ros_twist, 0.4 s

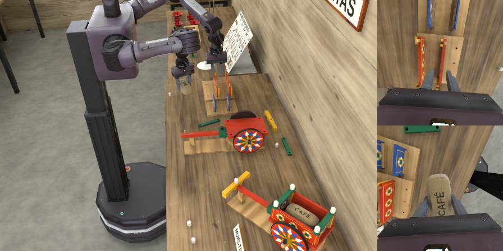R 347 72 133, 1 1 -100, -93 -37 -1, 53. L 532 180 133, 0 0 -100, -100 -1 0, 30. Base. Camera 334 -1562 1153, 1 79 -62, 100 -6 -5

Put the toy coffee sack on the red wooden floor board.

right_twist: {linear: {x: 0.131, y: -0.176, z: 0.145}, angular: {x: 0.00, y: 0.00, z: 0.69}}
right_gripper: {position: 0.043}
left_twist: {linear: {x: -0.014, y: 0.009, z: -0.016}, angular: {x: 0.01, y: 0.00, z: 0.00}}
left_gripper: {position: 0.030}
cmd_vel: {linear: {x: 0.000, y: 0.000}, angular: {z: 0.000}}
